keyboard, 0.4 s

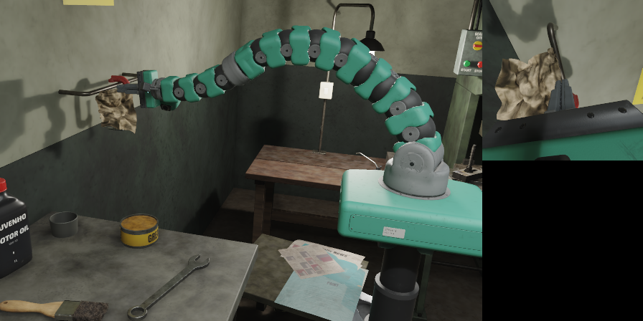R -364 268 1397, -95 9 30, -9 -100 2, 1. Camera 1526, 2 33 94, 100 -5 0

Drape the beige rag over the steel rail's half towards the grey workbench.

> r12 x1
